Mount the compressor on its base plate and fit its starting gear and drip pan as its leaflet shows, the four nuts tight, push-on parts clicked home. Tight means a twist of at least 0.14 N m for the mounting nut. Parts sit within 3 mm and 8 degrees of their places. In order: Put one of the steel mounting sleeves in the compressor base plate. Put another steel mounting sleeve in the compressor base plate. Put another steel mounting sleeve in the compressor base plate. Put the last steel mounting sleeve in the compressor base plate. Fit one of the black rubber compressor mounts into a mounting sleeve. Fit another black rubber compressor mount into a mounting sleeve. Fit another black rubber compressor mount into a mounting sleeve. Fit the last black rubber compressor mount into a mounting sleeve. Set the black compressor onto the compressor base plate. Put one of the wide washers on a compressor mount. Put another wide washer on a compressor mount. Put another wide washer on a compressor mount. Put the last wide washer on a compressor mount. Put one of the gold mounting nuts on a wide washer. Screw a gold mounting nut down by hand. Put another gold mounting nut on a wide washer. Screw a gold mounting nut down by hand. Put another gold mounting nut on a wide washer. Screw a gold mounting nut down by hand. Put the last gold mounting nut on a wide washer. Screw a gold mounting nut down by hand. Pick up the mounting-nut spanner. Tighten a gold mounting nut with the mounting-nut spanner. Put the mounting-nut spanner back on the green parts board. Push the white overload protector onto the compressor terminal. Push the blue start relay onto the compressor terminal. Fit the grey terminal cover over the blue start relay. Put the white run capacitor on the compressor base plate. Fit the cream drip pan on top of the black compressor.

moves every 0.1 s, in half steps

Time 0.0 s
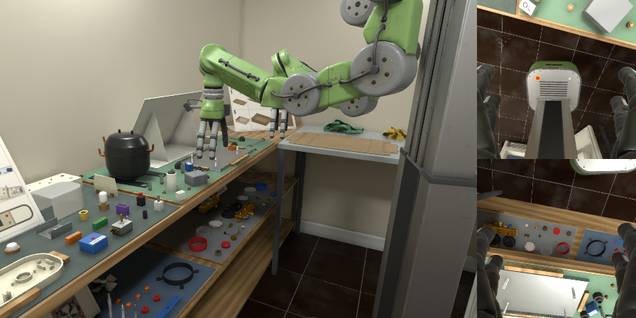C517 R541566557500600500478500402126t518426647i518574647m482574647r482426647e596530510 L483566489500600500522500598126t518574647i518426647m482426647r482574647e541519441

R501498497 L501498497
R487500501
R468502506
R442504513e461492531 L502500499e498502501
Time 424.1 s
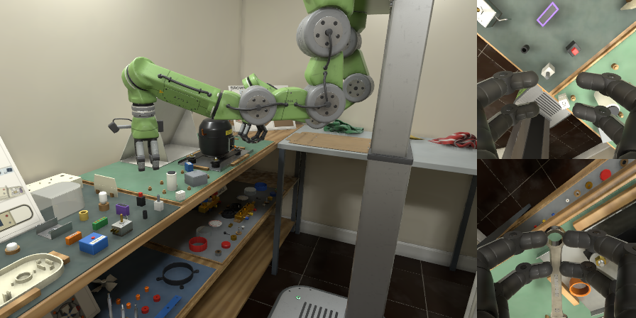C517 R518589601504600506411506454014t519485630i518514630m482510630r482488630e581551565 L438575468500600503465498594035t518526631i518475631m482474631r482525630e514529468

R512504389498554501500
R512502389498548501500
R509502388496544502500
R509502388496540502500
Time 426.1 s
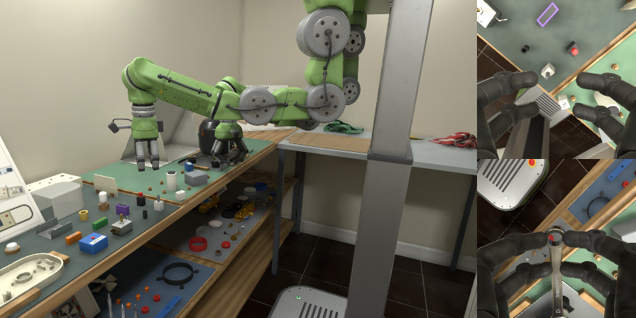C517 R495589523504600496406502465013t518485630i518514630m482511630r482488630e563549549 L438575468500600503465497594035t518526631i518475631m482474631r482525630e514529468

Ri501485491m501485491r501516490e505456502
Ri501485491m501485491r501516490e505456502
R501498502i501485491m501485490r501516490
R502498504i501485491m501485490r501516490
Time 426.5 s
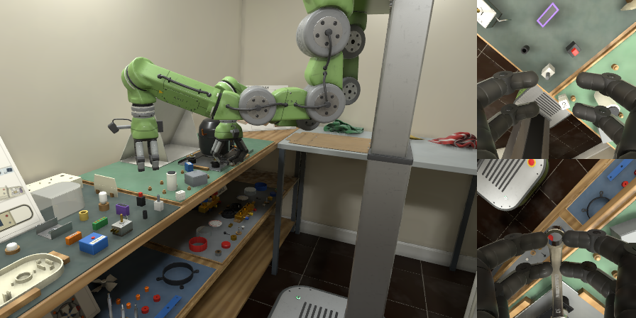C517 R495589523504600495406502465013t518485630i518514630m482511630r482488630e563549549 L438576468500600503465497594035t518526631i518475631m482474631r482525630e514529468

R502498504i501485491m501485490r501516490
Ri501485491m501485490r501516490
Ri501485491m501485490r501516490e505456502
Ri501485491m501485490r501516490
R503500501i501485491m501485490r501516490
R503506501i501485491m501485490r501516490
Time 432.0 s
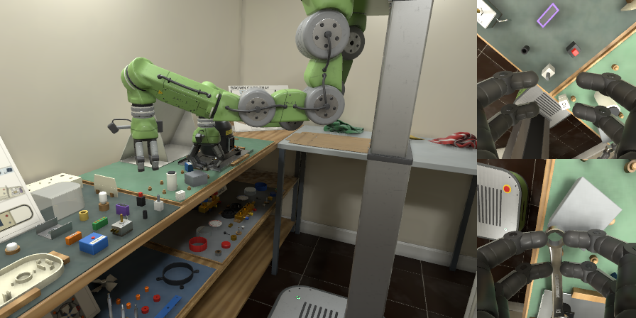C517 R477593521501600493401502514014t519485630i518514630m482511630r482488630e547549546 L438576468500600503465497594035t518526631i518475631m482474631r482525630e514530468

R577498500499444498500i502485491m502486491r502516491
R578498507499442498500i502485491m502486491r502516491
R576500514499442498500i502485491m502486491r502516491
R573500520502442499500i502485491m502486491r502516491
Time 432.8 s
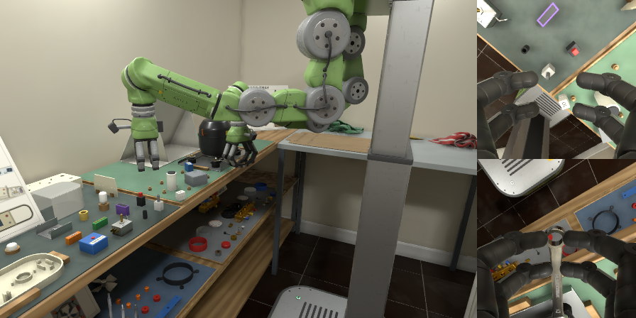C517 R506593530505600496423502437014t519485630i518514630m482511630r482488630e572552553 L438576468500600503465497594035t518526631i518475631m482474631r482525630e514530468

R529500524501472497500i502485491m502486491r502516491
Ri502485491m502486491r502516491e511480504
Ri502485491m502486491r502516491
Ri502485491m502486491r502516491
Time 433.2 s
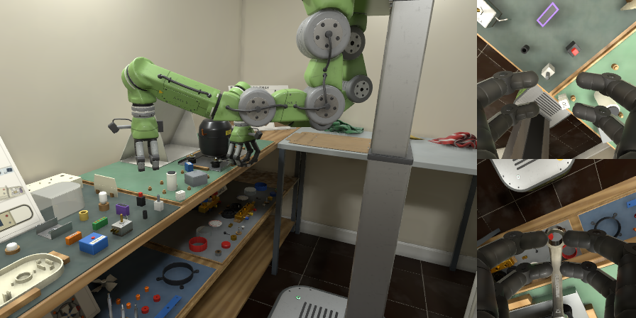C517 R508593532507600497428503431014t519485630i518514630m482511630r482488630e576550554 L438576468500600503465497594035t518526631i518475631m482474631r482525630e513530468

Ri502485491m502486491r502516491
Ri502485491m502486491r502516491
R503498501501500502500i502485491m502486491r502516491
Ri502485491m502486491r502516491
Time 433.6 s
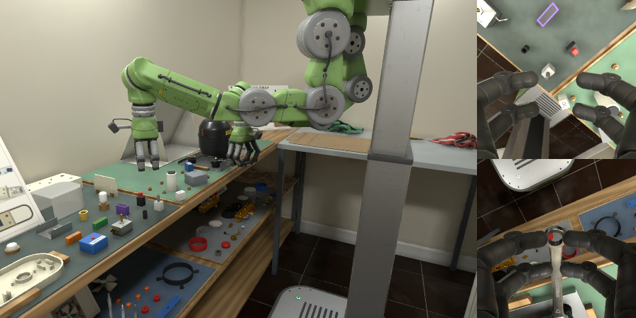C517 R508593532507600497428503431014t519485630i518514630m482511630r482488630e576550554 L438575468500600503465497594035t518526631i518475631m482474631r482525630e514530468

R501500502i502485491m502486491r502516491
R499502503i502485491m502486491r502516491
R496502506t499509495i502485491m502486491r502516491
R494500507i502485491m502486491r502516491
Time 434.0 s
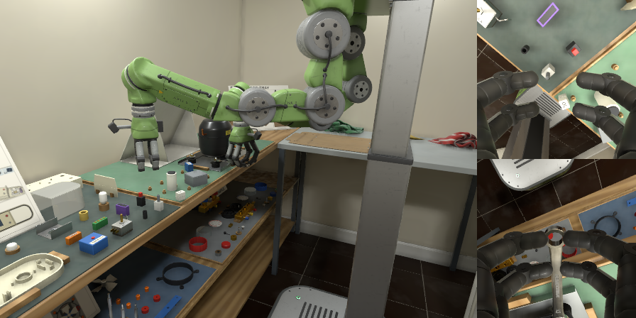C517 R507594533506600497428503431013t518485630i518514630m482511630r482488630e575550554 L438576468500600503465497594035t518526631i518475631m482474631r482525630e514530468

R496498506i502485491m502486491r502516491
R495498504i502485491m502486491r502516491
R495498504i502485491m502486491r502516491
R494500507i502485491m502486491r502516491
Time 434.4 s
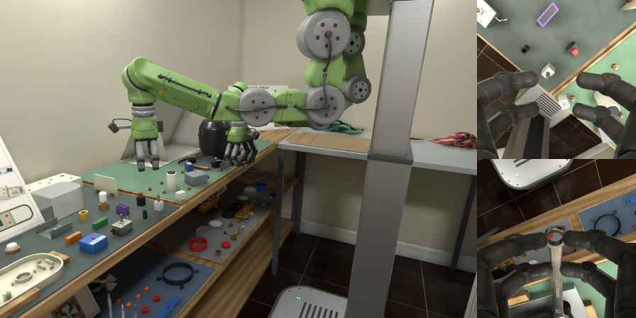C517 R505594534507600497428503431014t517485630i518514630m482511630r482488630e574550554 L438576468500600503465497594035t518526631i518475631m482474631r482525630e514530468

R493500508i502485491m502486491r502516491
R494498505i502485491m502486491r502516491
R499498503i502485491m502486491r502516491
Ri502485491m502486491r502516491
Ri502485491m502486491r502516491
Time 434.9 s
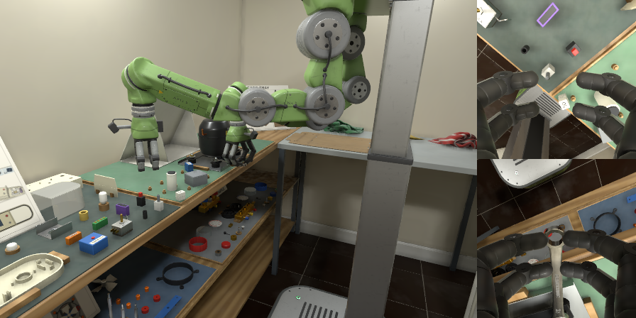C517 R504594535506600497428503431014t517485630i518514630m482511630r482488630e573550554 L438576468500600503465497594035t518526631i518475631m482474631r482525630e514530468

Ri502485491m502486491r502516491
R498498496500506500500i502485491m502485491r502516491
R485498487500518500500i502485491m502485491r502516491e484498494
R475498478500528500500i502485491m502485491r502516491e474496490
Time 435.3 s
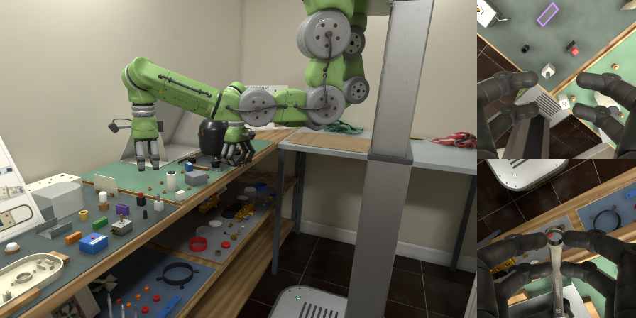C517 R502594533506600497422503437014t517484630i518514630m482511630r482488630e571550553 L438575468500600503465497594035t518526631i518475631m482474631r482525630e514530468

R470498478500534500500i502485491m502486491r502516491
R467498480498536501500i502485491m502486490r502516490
R465498481499536503500i502485491m502485490r502516490
R469498485501530502500i502485491m502485491r502516491
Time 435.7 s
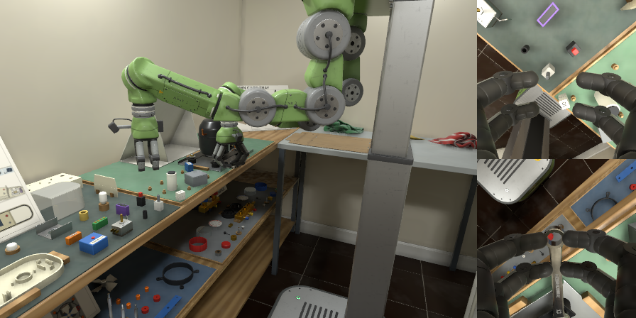C517 R495594528505600496409503459014t517484630i518514630m482511630r482488630e565550551 L438575468500600503465497594035t518526631i518475631m482474631r482525630e514530468

Ri502485491m502486491r502516491
Ri502485491m502486490r502516490
R501498502i502485491m502486490r502516490
Ri502485491m502486490r502516490
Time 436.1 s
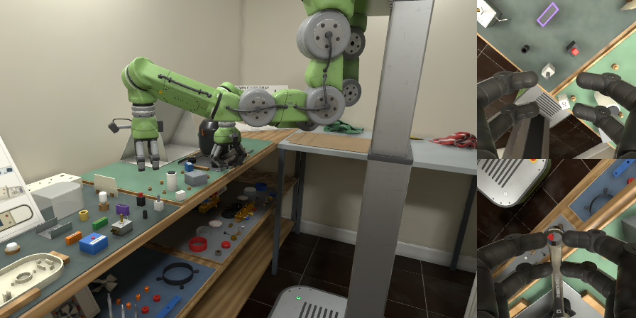C517 R494594528505600495407503463014t517484630i518514630m482511630r482488630e563550550 L438575468500600503465497594035t518526631i518475631m482474631r482525630e514530468

R503498501498498501500i502485491m502485491r502516491
R512496503498492501500i502485491m502485491r502516491
R522496499500488500500i502485491m502486491r502516491
R527496488500490500500i502485491m502485491r502516491
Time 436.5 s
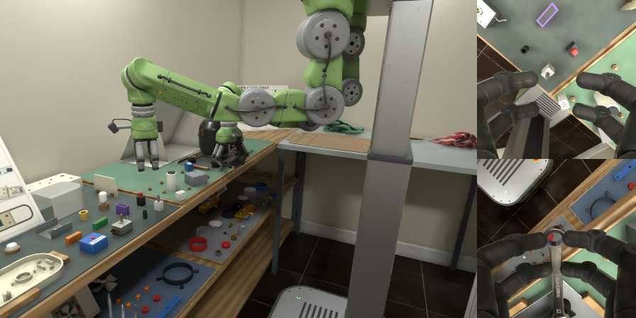C517 R496594527505600495409503458014t517484630i518514630m482511630r482488630e565550551 L438576468500600503465498594035t518526631i518475631m482474631r482525630e513530468

R524494480i502485491m502485490r502516490
R515496489t501509495i502485491m502485490r502516490
Ri502485491m502485490r502516490
Ri502485491m502485490r502516490
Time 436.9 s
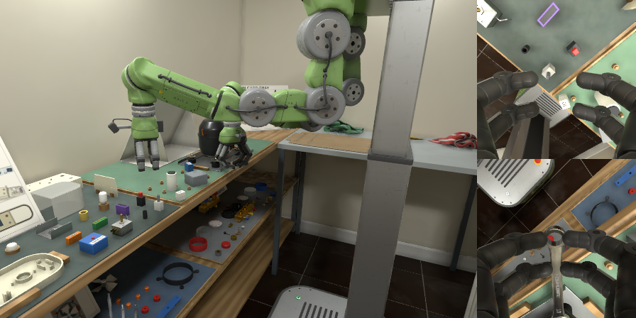C517 R498593525505600495410503457014t518484630i518514630m482511630r482488630e567550550 L438575468500600503465497594035t518526631i518475631m482474631r482525630e514530468

Ri502485491m502485490r502516490
R503498501i502485491m502485491r502516491
Ri502485491m502485491r502516491
R504480498i502485491m502485490r502516490
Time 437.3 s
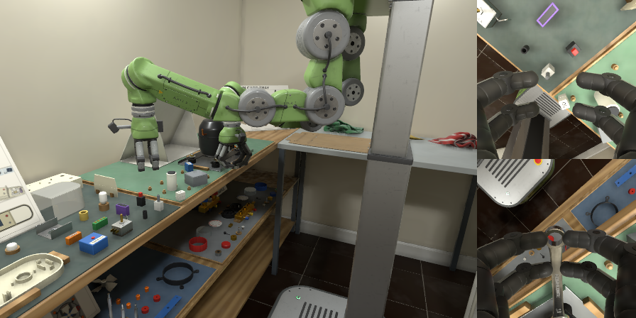C517 R498593525505600495410503457014t518484630i518514630m482511630r482488630e566550550 L438576468500600503465498594035t518526631i518475631m482474631r482525630e514530468

R505460498i502485491m502485490r502516490
R504448498i502485491m502485490r502516490
R503448501i502485491m502485490r502516490
R503464501i502485491m502485490r502516490
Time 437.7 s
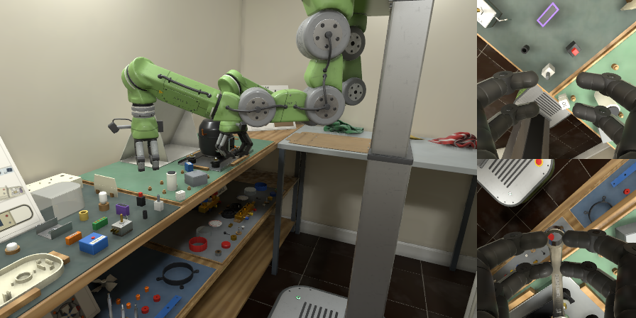C517 R499583525505600495410502457014t518484630i518514630m482511630r482488630e566545550 L438576468500600503465497594035t518526631i518475631m482474631r482525630e514530468

Ri502485491m502485490r502516490
Ri502485491m502485490r502516490
Ri502485491m502485490r502516490
Ri502485491m502485490r502516490
Ri502485491m502485490r502516490 B504504500
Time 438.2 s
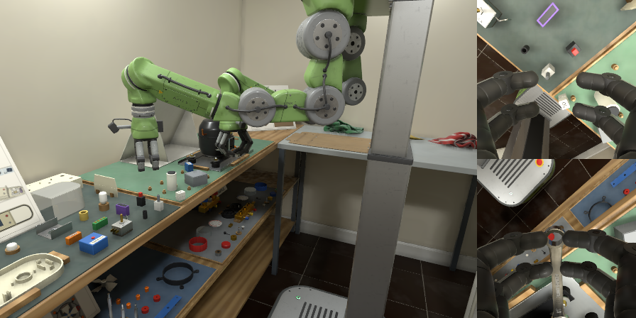C517 R499582525505600495410503457014t518484630i518514630m482511630r482488630e566544550 L438576468500600503465497594035t518526631i518475631m482474631r482525630e514530468

Ri502485491m502485490r502516490 B513513500
Ri502485491m502485490r502516490 B524524500
Ri502485491m502485490r502516490 B533534500
Ri502485491m502485490r502516490 B539540500
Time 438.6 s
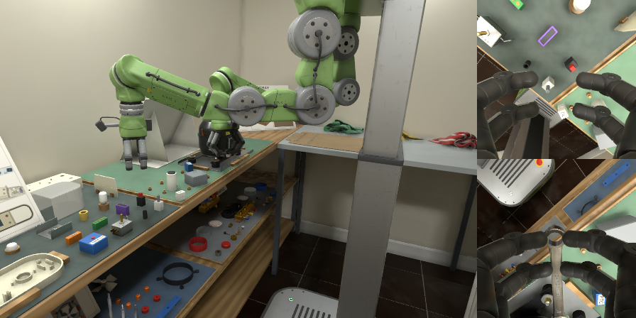C517 R489582521505600495410502457014t518484630i518514630m482511630r482488630e554544545 L428574464499600502465498594035t518526631i518475631m482474631r482525630e502530463

Ri502485491m502485490r502516490 B542542500
Ri502485491m502485490r502516490 B540541501
Ri502485491m502485490r502516490 B536537501
R512494503i502485491m502485490r502516490 B528529500
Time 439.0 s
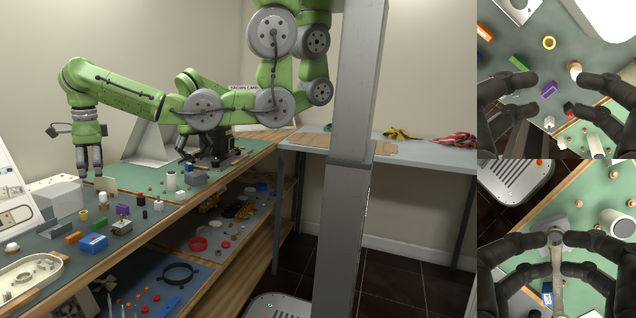C517 R464583511506600495410503457014t518484630i518514630m482511630r482488630e531544537 L403576454500600503465497594035t518526631i518475631m482474631r482525630e480530455

Ri502485491m502485490r502516490 B519519500
Ri502485491m502485490r502516491
Ri502485491m502485490r502516491
Ri502485491m502485490r502516490
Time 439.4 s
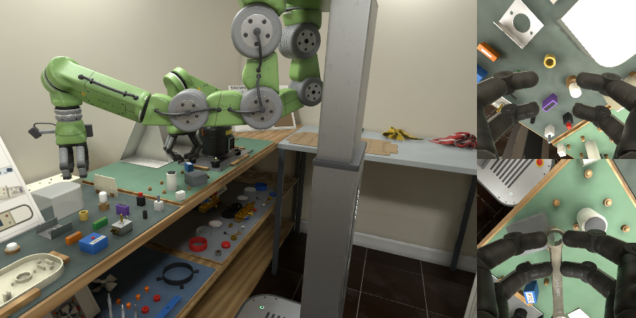C517 R458582509506600495410503457014t518484630i518514630m482511630r482488630e526544534 L398576452500600503465497594035t518526631i518475631m482474631r482525630e474530452

Ri502485491m502485490r502516490
Ri502485491m502485490r502516491
Ri502485491m502485490r502516491
Ri502485491m502485490r502516491
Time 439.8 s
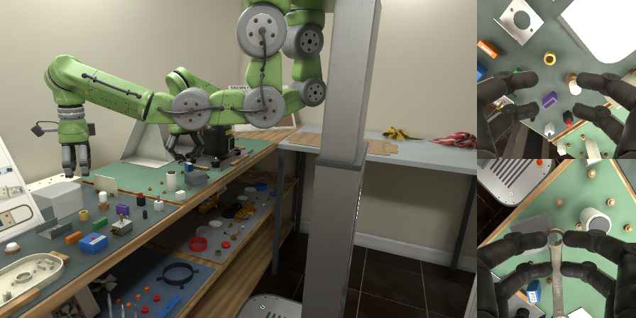C517 R458582509505600495410503457014t518484630i518514630m482511630r482488630e525543534 L398576452500600503465498594035t518526631i518475631m482474631r482525630e473530452

Ri502485491m502485490r502516491
Ri502485491m502485490r502516491
Ri502485491m502485490r502516491
Ri502485491m502485490r502516491
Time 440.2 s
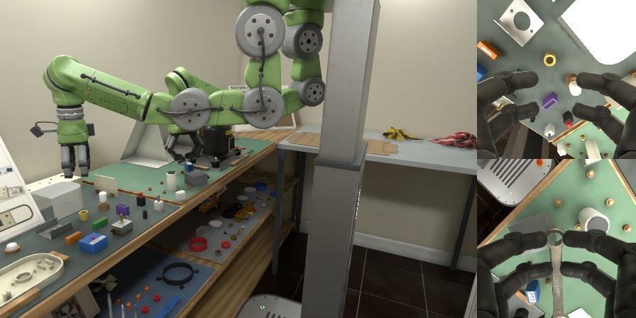C517 R459582509505600495410503457014t518484630i518514630m482511630r482488630e525543534 L398575452500600503465497594035t518526631i518475631m482474631r482525630e473530452

R507502510500498500500i502485491m502485490r502516491
R519506527500496500500i502485491m502485490r502516491
R534508546500492500500i502485491m502485490r502516491
R546512563501488502500i502485491m502485490r502516491
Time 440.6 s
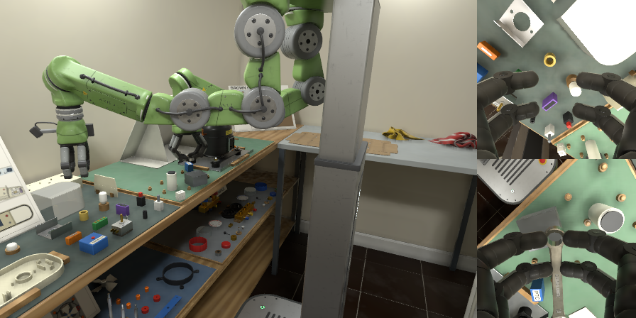C517 R462583514506600495411503454014t518484630i518514630m482511630r482488630e530544537 L398576452500600503465497594035t518526631i518475631m482474631r482525630e473530452

R553516575501488502500i502485491m502485490r502516491
R555518578502488499500i502485491m502485490r502516491
R552516577502486499500i502485491m502485490r502516491
R548516573502486499500i502485491m502485490r502516491
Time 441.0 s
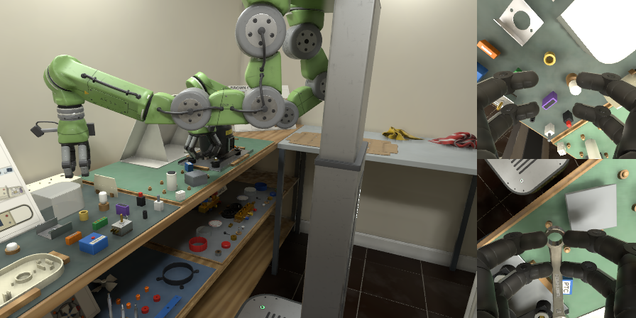C517 R473587530505600495416501446014t518484630i518514630m482511630r482488630e543546542 L398575452500600503465497594035t518526631i518475631m482474631r482525630e473530452

R544514564502488499500i502485491m502485490r502516491
R535512548504492498500i502485491m502485490r502516491
R522506530i502485491m502485490r502516491
R510502513503498501500i502485491m502485490r502516491
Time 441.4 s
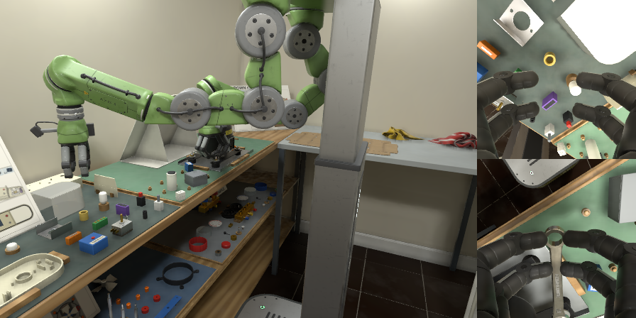C517 R480589540506600496420502441014t518484630i518514630m482511630r482488630e551547543 L398575452500600503465497594035t518526631i518475631m482474631r482525630e473530452

Ri502485491m502485490r502516491e506466499
Ri502485491m502485490r502516491
Ri502485491m502485490r502516491e502464499
Ri502485491m502485490r502516491e504464498
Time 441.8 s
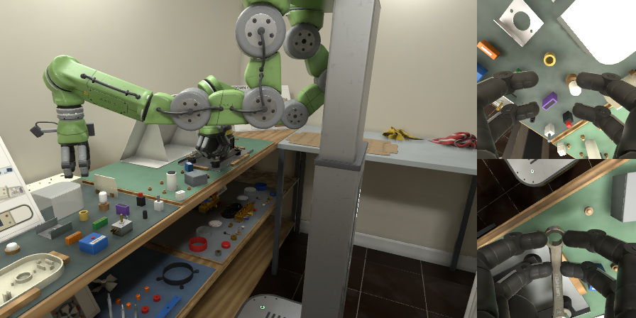C517 R480589541505600497420502440014t518484630i518514630m482511630r482488630e551547543 L398575452500600503465497594035t518526631i518475631m482474631r482525630e473530452

Ri502485491m502485490r502516491
Ri502485491m502485490r502516491
R502500499500500500500i502485491m502485490r502516491
R500504500i502485491m502485490r502516491
R500508500i502485491m502485490r502516491
R501510502i502485491m502485490r502516491e500500500
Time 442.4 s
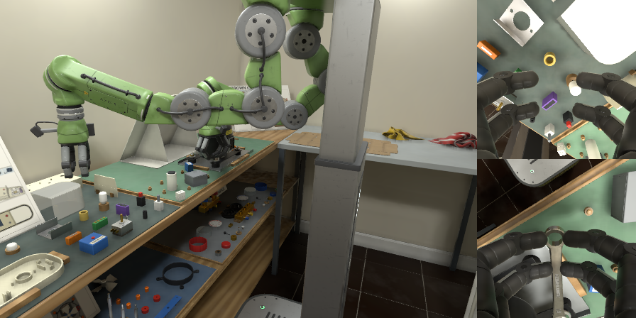C517 R479591541505600497420502440014t518484630i518514630m482511630r482488630e551547543 L398576452500600503465497594035t518526631i518475631m482474631r482525630e473530452

R503510501500500500500i502485491m502485490r502516491e502498499
R503510501i502485491m502485490r502516491e500500500
R503510501i502485491m502485490r502516491e500506500
R501508502i502485491m502485490r502516491e498504501
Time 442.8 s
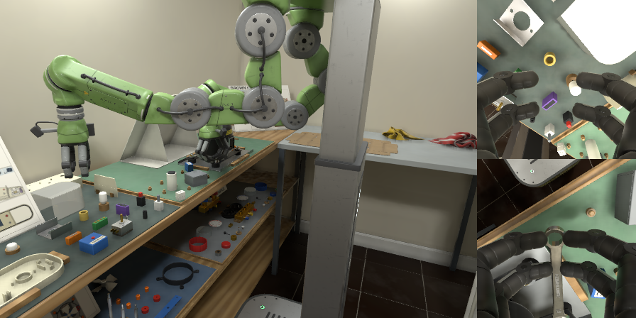C517 R479593541506600497420503440014t518484630i518514630m482511630r482488630e551548543 L398576452500600503465497594035t518526631i518475631m482474631r482525630e473530452

R500506500i502485491m502485490r502516491
R497502503i502485491m502485490r502516491
R496500506500500500500i502485491m502485490r502516491
R496500506i502485491m502485490r502516491
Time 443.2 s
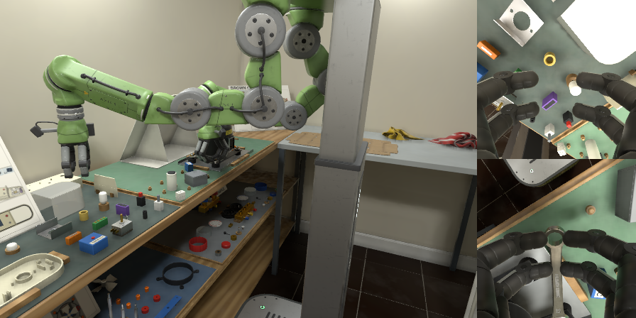C517 R478594542506600497420503440014t518484630i518514630m482511630r482488630e550548543 L398575452500600503465497594035t518526631i518475631m482474631r482525630e473530452

R496500506i502485491m502485490r502516491
R495498504i502485491m502485490r502516491
R494498505i502485491m502485490r502516491
R494498507i502485491m502485490r502516491
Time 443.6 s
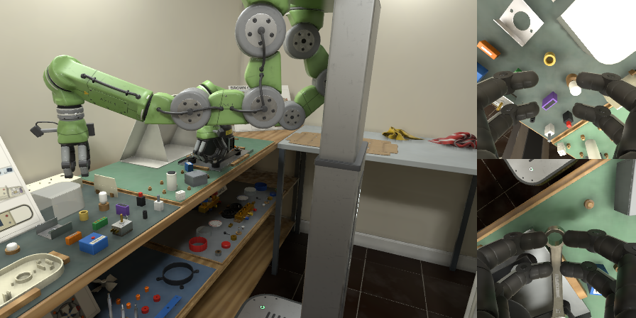C517 R477594543506600497420503440014t518485630i518514630m482511630r482488630e549548543 L398575452500600503465497594035t518526631i518475631m482474631r482525630e473530452

R494500507i502485491m502485490r502516491
R495498504i502485491m502485490r502516491
R499498503i502485491m502485490r502516491
Ri502485491m502485490r502516491
Ri502485491m502485490r502516491
